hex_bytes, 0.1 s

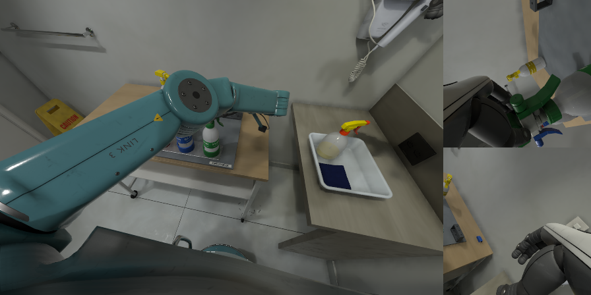R 385 58 319, -5 98 20, -24 -21 95, 47, tips 15 15 125, 21 77 125, 4 78 125. L -40 337 425, -91 34 -22, 24 2 -97, 16, tips 13 -31 124, 21 -58 126, 4 -65 126. Base. Camera 1398, 0 78 62, 100 0 0

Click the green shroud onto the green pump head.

80080080080080080082B800800800800800800800800800800800800800800800FDA800800800800800800800800800800800800
